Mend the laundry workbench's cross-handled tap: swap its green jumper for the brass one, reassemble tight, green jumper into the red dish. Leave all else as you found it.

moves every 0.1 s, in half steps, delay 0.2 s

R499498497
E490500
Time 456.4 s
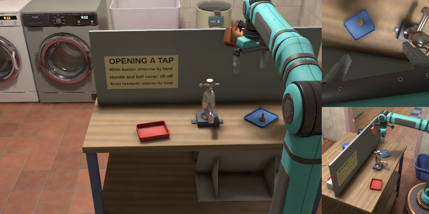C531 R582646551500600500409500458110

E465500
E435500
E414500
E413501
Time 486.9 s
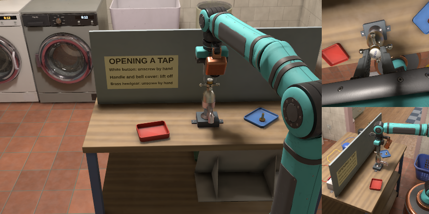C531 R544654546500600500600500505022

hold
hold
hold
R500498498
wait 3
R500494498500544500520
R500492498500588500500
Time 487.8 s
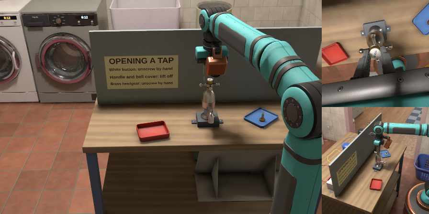C531 R544654546500600500600500506022

R500494498500624500500
R500496498500636500500
R501498497500640500500
R501498497500642500500
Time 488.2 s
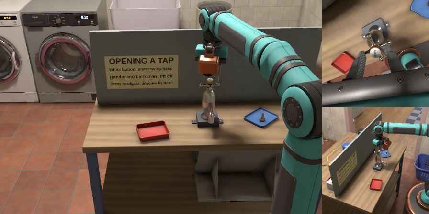C531 R544653546500600500594500467042

R500500497500642500500
R501500498500642500500
R501498498500642500500
R500498498500642500500
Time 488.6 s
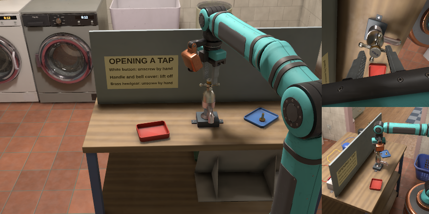C531 R544653546500600500549500413042

R500498498500642500500
R500498498502642500500
R501498497502642499500
R500498497502642499500
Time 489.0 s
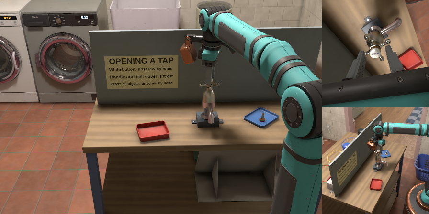C531 R544654546500600500459499409042

R500498497500642500500
R501500498500642500500
R501498498500642500500
R500498498500642500500
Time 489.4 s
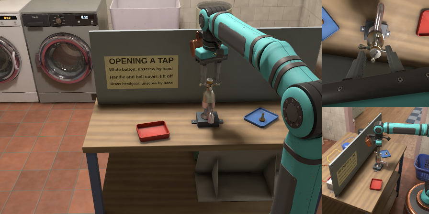C531 R544654546500600500405500469042

R500498498500640500500
R499498498500640500500
R501500497500642500500
R500498497500642500500
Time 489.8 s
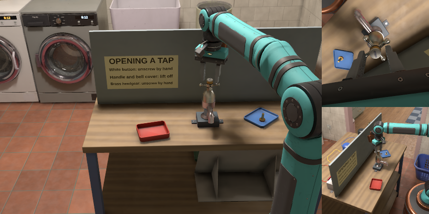C531 R544654546500600500413500550042

R501498498501642498500
R501498498501642498500
R500498498500642500500
R500498498500642500500
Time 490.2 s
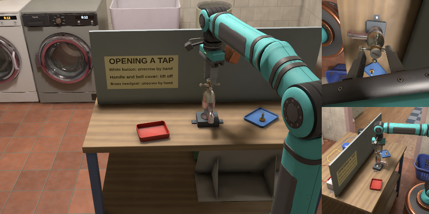C531 R544654546500600500478500598042

R500498498500642500500
R499500498498636501500
R500500497498600501500
R501498499500550500471
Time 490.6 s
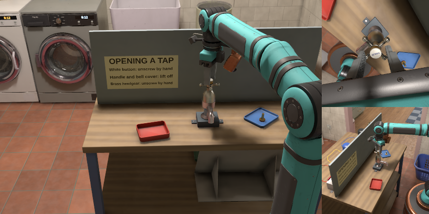C531 R544654546500600500558499582042

R501498498500478500500
R501496498500418500500
R499496497500380500500
R500496497500364500500
